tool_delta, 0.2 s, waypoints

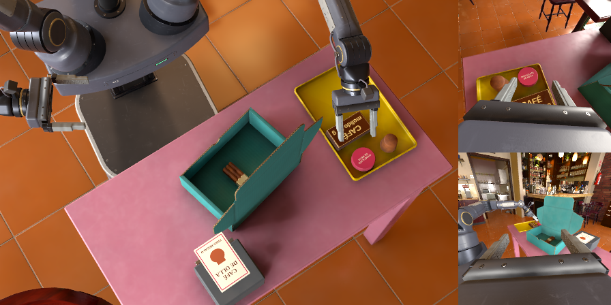R -378 1523 660, 100 7 2, 2 -9 -100, 110. L 291 1721 652, 10 71 -69, -99 -1 -16, 73. Base. Camera 1813, -2 94 33, 100 2 0

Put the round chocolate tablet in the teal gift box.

R500500500500500500500 L511481521497500504500 B500500500
